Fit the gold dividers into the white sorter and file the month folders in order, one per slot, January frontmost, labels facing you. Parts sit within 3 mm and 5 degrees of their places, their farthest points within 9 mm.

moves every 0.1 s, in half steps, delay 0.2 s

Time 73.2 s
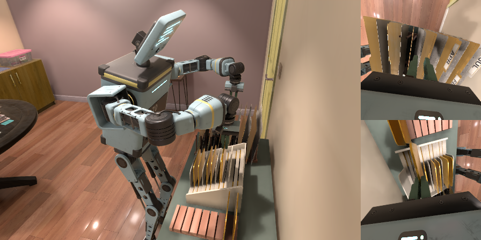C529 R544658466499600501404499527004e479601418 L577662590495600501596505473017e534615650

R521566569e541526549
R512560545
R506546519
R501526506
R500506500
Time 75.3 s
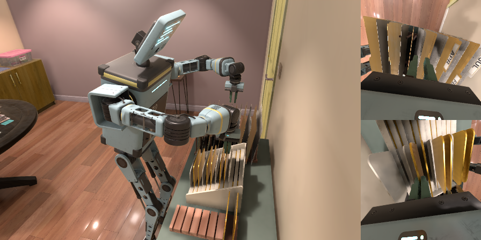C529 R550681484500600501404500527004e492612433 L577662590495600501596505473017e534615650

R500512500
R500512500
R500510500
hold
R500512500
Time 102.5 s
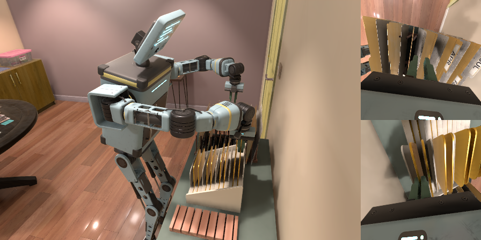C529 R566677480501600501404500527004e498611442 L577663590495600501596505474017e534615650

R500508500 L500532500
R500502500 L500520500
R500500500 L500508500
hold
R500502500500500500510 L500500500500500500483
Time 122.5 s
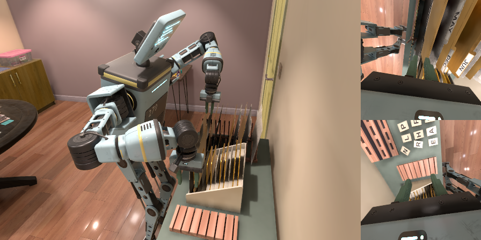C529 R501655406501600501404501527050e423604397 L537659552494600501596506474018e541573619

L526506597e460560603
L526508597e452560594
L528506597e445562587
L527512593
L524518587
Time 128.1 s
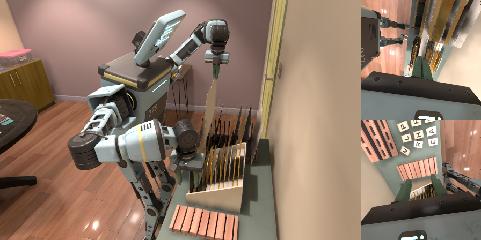C529 R501655406501600501404501527050e423604397 L540600528493600502596507473002e533556602

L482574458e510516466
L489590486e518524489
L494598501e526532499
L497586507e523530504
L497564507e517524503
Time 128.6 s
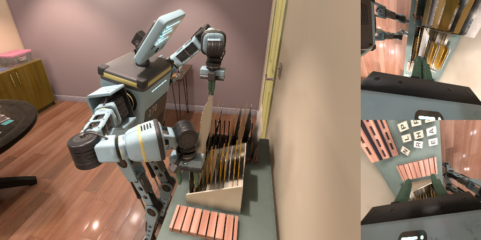C529 R501655406501600501404501527050e423604397 L534615512493600502596507473002e534559588

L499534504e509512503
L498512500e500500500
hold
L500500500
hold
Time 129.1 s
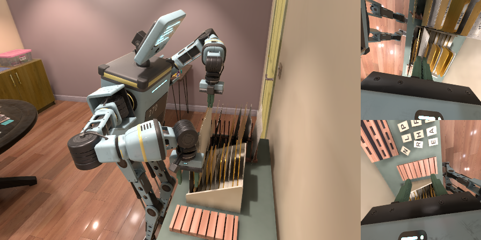C529 R501654406501600501404501527050e423604397 L533630513494600501596507473002e538564588

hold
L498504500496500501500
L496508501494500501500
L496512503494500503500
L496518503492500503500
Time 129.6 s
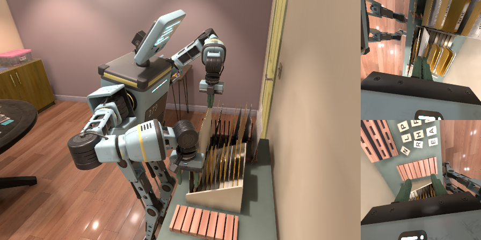C529 R501655406501600501404501527050e423604397 L533631513493600500596506473002e538564589

L498540500
L498562500
L500578500498500500500e515528491
L502584500e514528487
L502578500
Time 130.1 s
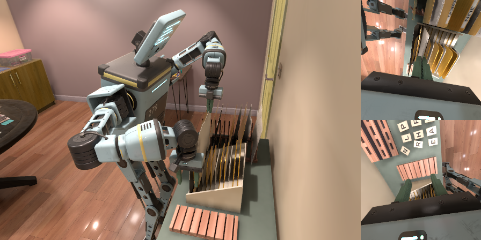C529 R501655406501600501404501527050e423604397 L532640513492600496596507473002e541569590

L500568502
L500550500
L500544500
L500536500
L500526500e500506490
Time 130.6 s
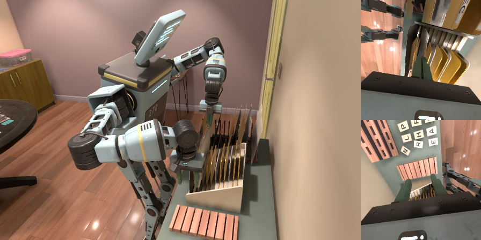C529 R501654406501600501404501527050e423605397 L532660513492600495596506473002e545577587

L500514500e499500494
hold
hold
hold
L500500500500500500510
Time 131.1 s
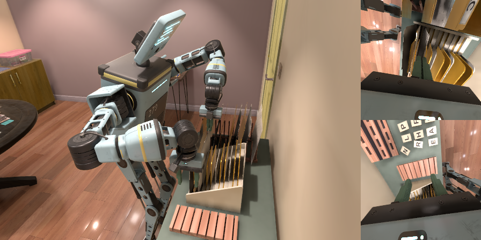C529 R501655406501600501404501527050e423604397 L532666513492600495596506473002e546579585

L500500500500500500506
L500498500
L502484502
L505466505
L520454519
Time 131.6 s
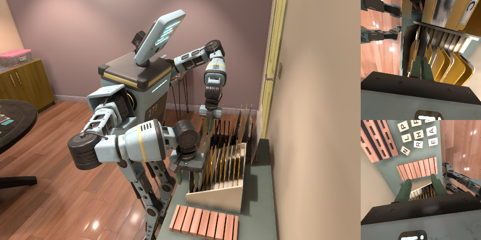C529 R501655406501600501404501527050e423604397 L532665513492600496596506473006e546579585

L537452536500500500512
L553468556502500500500e499490563
L565490568e500498567
L570502571502498500500
L570506573
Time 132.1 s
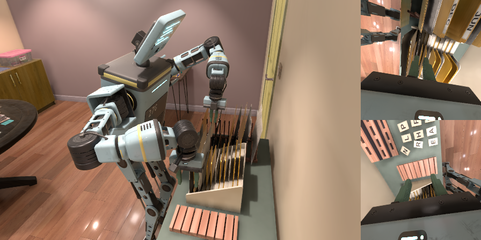C529 R501655406501600501404501527050e423604397 L540655521493600496596506473018e545575596

L570506573502500500500
L570504573504500499500e496514556
L570504571e493510550
L572504570502500498500e492514548
L572506572502500498500e494518544
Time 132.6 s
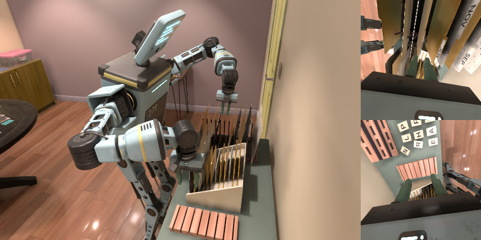C529 R501655406501600501404501527050e423605397 L559657542493600498596507474018e545580614

L572504572504500497500e493514538
L570506573e494516534
L572504570e495518529
L572506570502500500500e499534529
L570508571504500499500
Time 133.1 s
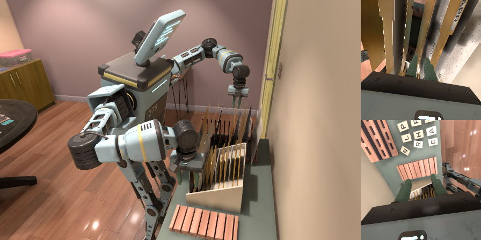C529 R501655406501600501404501527050e423604397 L578658562494600499596506474018e543584626

L565516568
L560520560502500498500
L540524542
L520524521
L508516509
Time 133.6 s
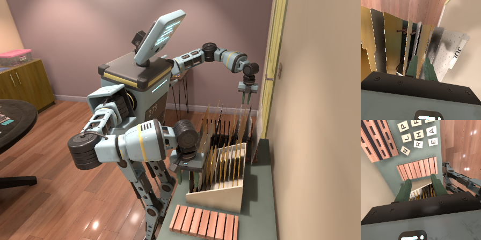C529 R501655406501600501404501527050e423604397 L596662581494600501596506474018e543592631

hold
hold
hold
L500508498
L499516496
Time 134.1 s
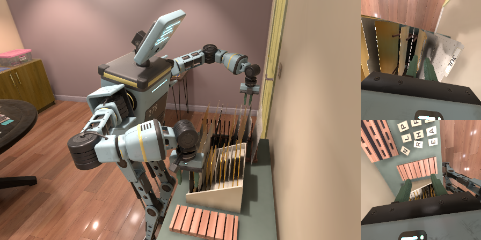C529 R501655406501600501404501527050e423604397 L599665585494600502596506474018e544594631

L500524498
L500526498
L498522500e502502498
L498514500
hold
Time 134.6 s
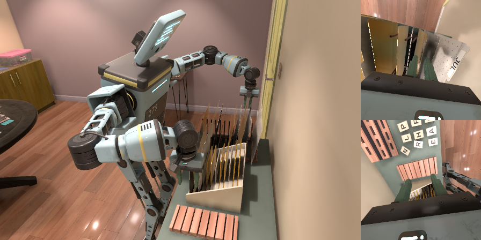C529 R501655406501600501404501527050e423604397 L599670584494600502596506474018e544596631

hold
L500500500500500498482
hold
hold
hold
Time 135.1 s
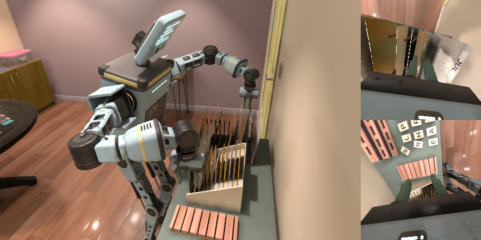C529 R501655406501600501404501527050e423605397 L598672584495600502596505474010e544596631

L502496500
L502480500
L502456502
L501430506
L499410506e487466508
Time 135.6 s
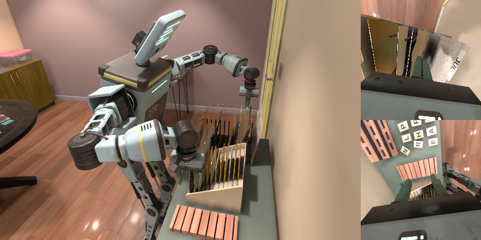C529 R501655406501600501404501527050e423605397 L599668584495600502596505474001e544595631

L499398506e486456502
L501392506
L501392506
L500392502
L496392489e495454474
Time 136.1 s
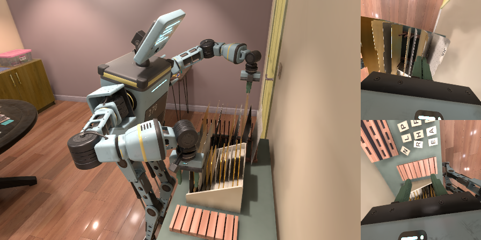C529 R501655406501600501404501527050e423604397 L599642586495600501596505474001e541586632

L491394473502498500500e492450467
L486402456e498452454
L481410440
L474418434500502500500
L465430429
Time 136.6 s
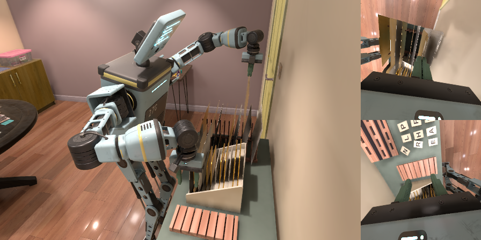C529 R501654406501600501404501527050e423604397 L597614579495600501597505475001e539574625

L448444428
L432462429e485468474
L422476429e483468483
L420486429e485472482
L422498429e492482477
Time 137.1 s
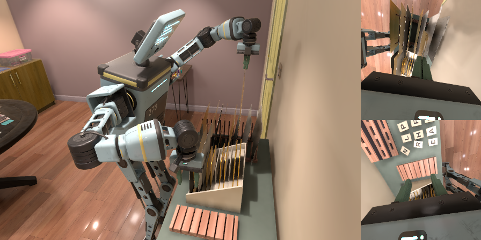C529 R501654406501600501404501527050e423604397 L583598559495600501596505473001e537565614

L423490422e490478467
L425498420e492480457
L428502417e493482448
L432498417e488480445
L434504414e489484437
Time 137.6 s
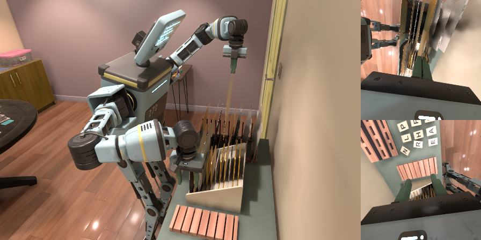C529 R501655406501600501404500527050e423605397 L562596537495600501596505473001e534559606

L436512414e490490435
L438520418e490494435
L448540436e496502454
L460562460e507512470
L471578487e513516496
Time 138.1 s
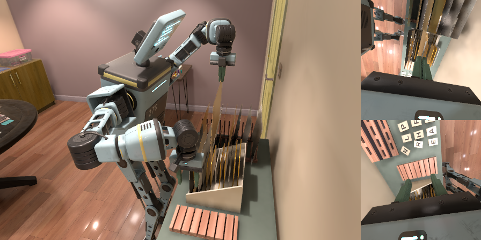C529 R501655406501600501404501527050e423604397 L545599514495600501596505473001e531554589

L480592504e518520511
L487580508e518520511
L493550505e511512504
L496524503
hold
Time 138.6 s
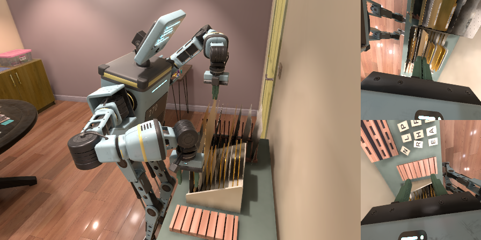C529 R501654406501600501404501527050e423605397 L538620512495600501596505473001e534559587

hold
hold
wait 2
L496508501
L491518504498500498500
L492538503
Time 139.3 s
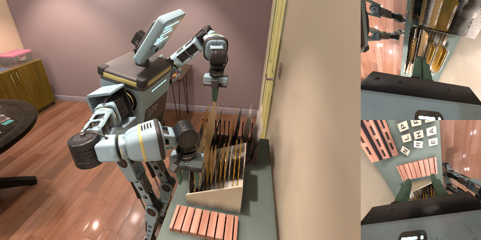C529 R501655406501600501404501527050e423604397 L538622512495600501596505473001e535560587

L498556502
L500572500e515522491
L502576500e514524489
L500578500e516528487
L500570500e514526489
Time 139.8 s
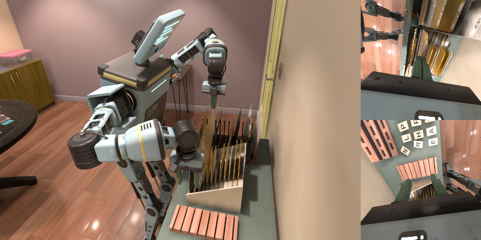C529 R501655406501600501404501527050e423604397 L537634512496600500596504473001e538563587

L500564500e512524488
L502552500
L500538500
L498538502
L500530500
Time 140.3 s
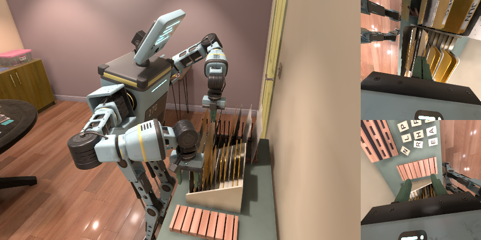C529 R501654406501600501404501527050e423604397 L537652512496600500596504474001e541570584

L500522500
L498512500
hold
L500500500
hold
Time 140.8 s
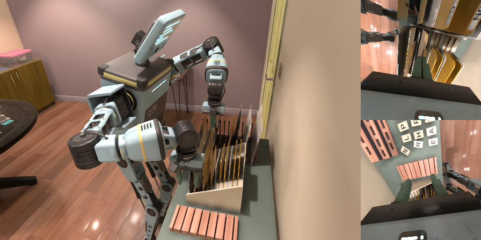C529 R501655406501600501404501527050e423604397 L537660512496600501596504474001e543574582

L500500500500500500510
L500500500500500500507
hold
hold
L500496500
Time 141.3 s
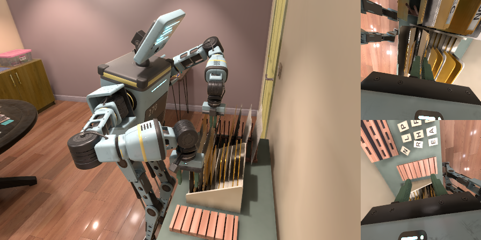C529 R501655406501600501404501527050e423604397 L537660512496600501596504474006e543574582

L500482500
L503466504
L511456526e494476536
L517456552500500500511e495474560
L526472577e498484582
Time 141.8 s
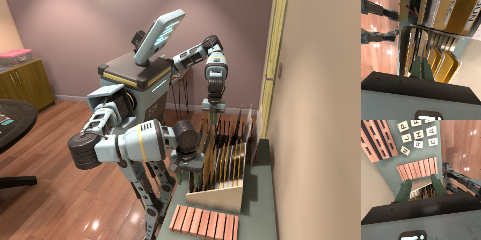C529 R501655406501600501404501527050e423604397 L537655513496600500596504473006e542572584

L531492592e501498595
L532508598e501510595
L531508596e494510592
L529514596500500502500e492520593
L529512594500500502500
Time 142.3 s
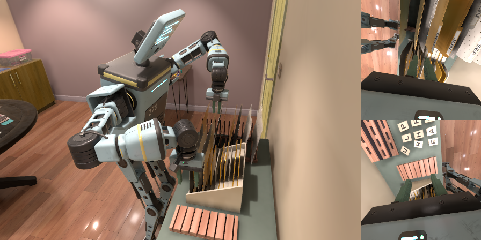C529 R501655406501600501404501527050e423604397 L545651536497600500596503474017e542570606

L529514594e488544594
L531520594502500502500e486552592
L531522594e481562589
L531522594502500502500
L531520594
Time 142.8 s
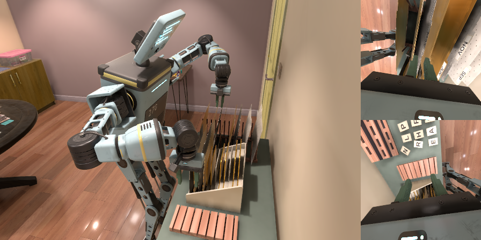C529 R501655406501600501404501527050e423604397 L553655563495600501596505474017e538579632

L531524592e464550570
L528530586502498502500e466550559
L526534577
L517532552
L507528527
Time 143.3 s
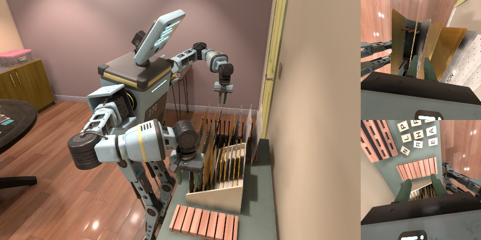C529 R501655406501600501404501527050e423604397 L561663588493600502596507475017e530594653

L502518510
hold
hold
hold
L500508498
L500518498
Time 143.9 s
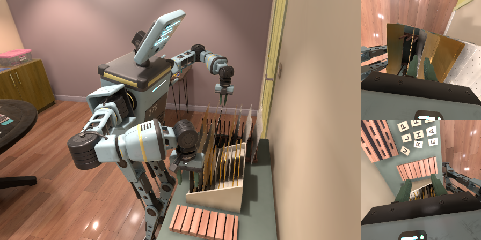C529 R501655406501600501404501527050e423604397 L562668594494600503597507475017e526598657

L498528498
L498534500
L498526500
L500516500
L500506500
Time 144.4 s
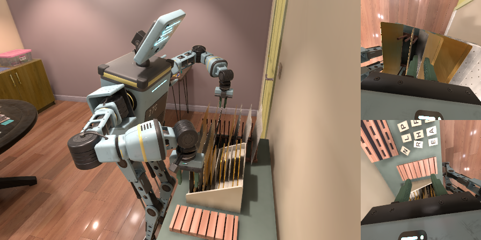C529 R501655406501600501404501527050e423604397 L562674594493600503597507475017e527600656

hold
L500500500498500500483
hold
hold
hold
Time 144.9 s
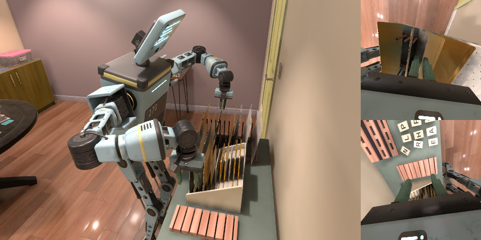C529 R501655406501600501404501527050e423604397 L562675594494600502597507475004e527600656

L500498500
L500480500
L500458502
L501432504
L501414506502500500500
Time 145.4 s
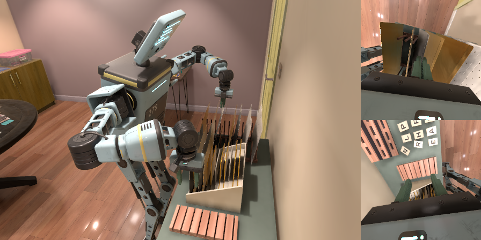C529 R501655406501600501404501527050e423604397 L562672594493600502596507475002e527600657

L501402508
L501396508
L501394506
L501394504e497464494
L504394501e500458488
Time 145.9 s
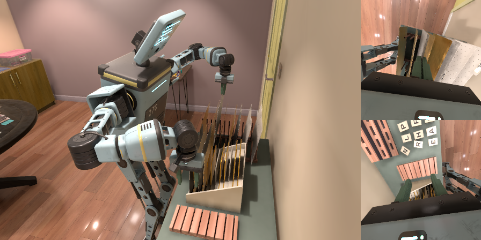C529 R501655406501600501404501527050e423604397 L562647596494600502596507475002e524596659

L506392501502498500500e501460484
L508394499e506460479
L509396496e508458474
L516406487e512450463
L523422471e516450454
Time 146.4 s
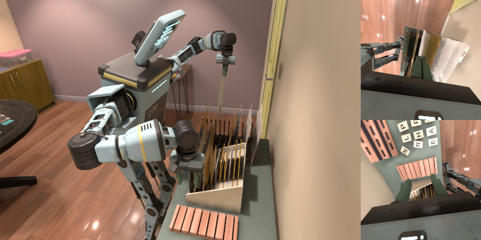C529 R501655406501600501404500527050e423604397 L563618596494600502597507475002e524586655

L523446445e524454443
L513470423500502500500e526460439
L496482407
L480490400
L471494397
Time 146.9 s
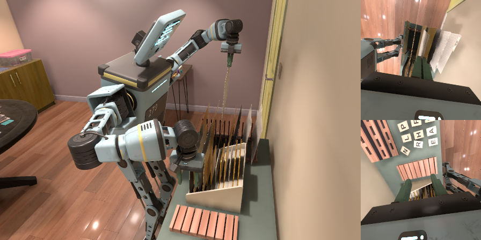C529 R501655406501600501404501527050e423604397 L568602582493600502596507474002e529573642

L467496398e512466433
L467498398498502500500
L466496398
L466500398e510480421
L466498400e502476420
